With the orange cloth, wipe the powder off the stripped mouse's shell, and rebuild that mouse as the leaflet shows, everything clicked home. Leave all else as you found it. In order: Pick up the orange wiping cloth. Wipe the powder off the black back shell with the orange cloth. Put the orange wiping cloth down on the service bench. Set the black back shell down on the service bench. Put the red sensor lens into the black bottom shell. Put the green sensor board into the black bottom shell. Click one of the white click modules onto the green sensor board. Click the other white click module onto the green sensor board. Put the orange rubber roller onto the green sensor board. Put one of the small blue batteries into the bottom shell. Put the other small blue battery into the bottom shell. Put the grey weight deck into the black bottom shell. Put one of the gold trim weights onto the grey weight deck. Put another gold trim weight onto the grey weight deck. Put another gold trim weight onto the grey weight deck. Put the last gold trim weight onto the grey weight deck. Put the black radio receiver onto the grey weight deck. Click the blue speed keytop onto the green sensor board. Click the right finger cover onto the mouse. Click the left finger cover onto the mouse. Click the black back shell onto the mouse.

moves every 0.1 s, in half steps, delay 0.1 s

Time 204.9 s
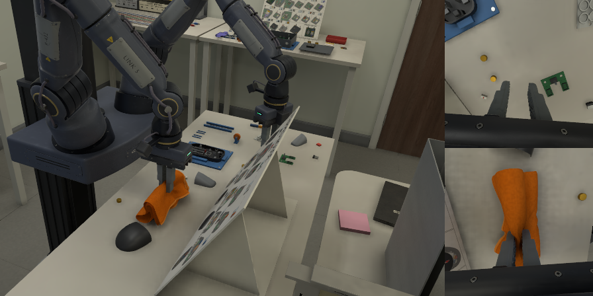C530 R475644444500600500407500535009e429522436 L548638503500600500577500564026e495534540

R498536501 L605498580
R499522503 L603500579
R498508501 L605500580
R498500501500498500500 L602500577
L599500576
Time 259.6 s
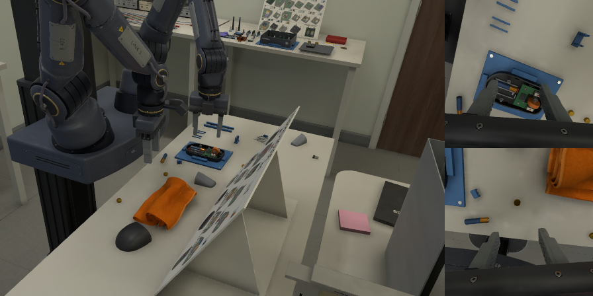C530 R461640478500600500485500401056e431522436 L500640516499600500600501508060e479518557

R512486538 L551500528499418498500
R521490561 L549500528501420497500
R526496574 L549498528500420500500
R524506570 L549500528500422500500
R519514555 L551500528500420500500
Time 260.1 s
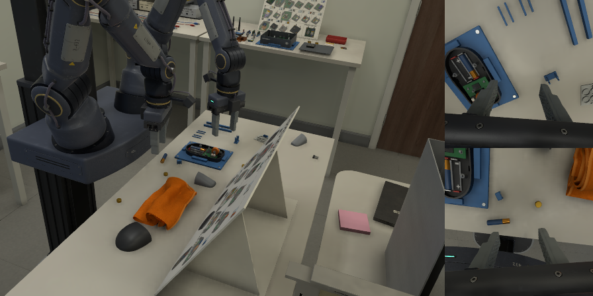C530 R466638491500600500485500401056e443524443 L513640523499600500568501573060e480519556

R509522531 L549500526502420499500
R502526512 L549498526502420499500
R499518503 L549498528499420498500
L549500528499420498500
R498500501 L549500528500418500500e513512473
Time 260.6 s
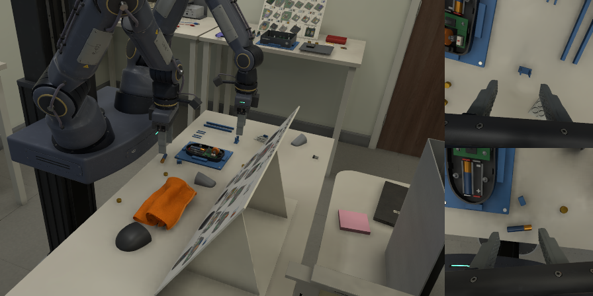C530 R468643497500600500485500401056e451527446 L526640530499600500502500600060e483521552

L549498526500420500500
L550498526501420497500
L549500528502422499500
L543502524500428500500
L536506521500436500500
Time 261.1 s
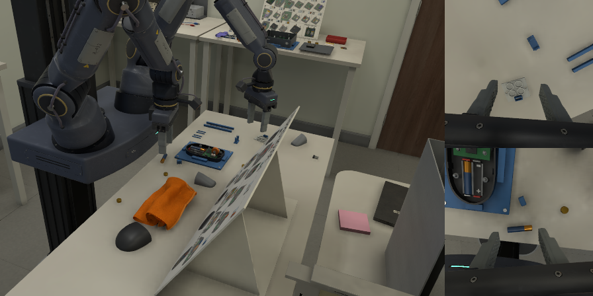C530 R468643497500600500485500401056e451527447 L540640537499600500435499576060e487525546

L523518515499458498500
L512526508499480498500
L504522505
hold
hold
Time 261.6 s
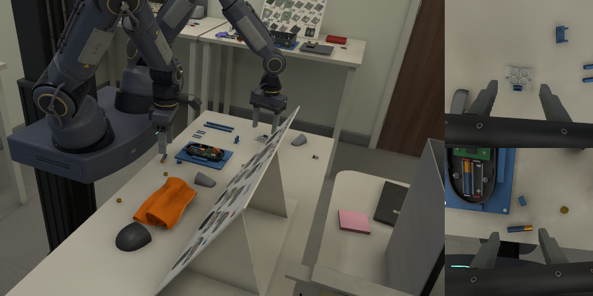C530 R468643497500600500485500401056e451527447 L545645540500600500418500557060e491529543

hold
hold
R500518500
R499536498500498500500
R499540498
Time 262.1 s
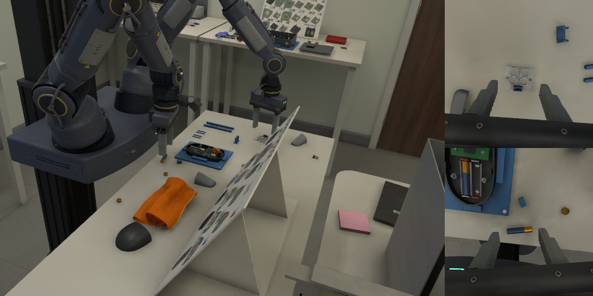C530 R468647497500600500486500401056e454529448 L545645540500600500418500557060e491529543

R497532499
R498520501
hold
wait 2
R498498501500500500460
R498498501500500500460
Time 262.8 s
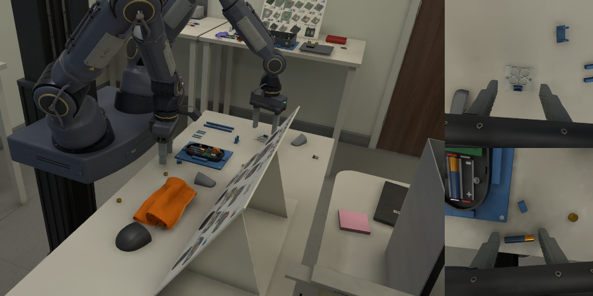C530 R468651497500600500486500401056e458531450 L545645540500600500418500557060e491529543

R498498501500500500460
R498500501500500500460
R498500501500500500490
R498500501500500500490
R498500501500500500490
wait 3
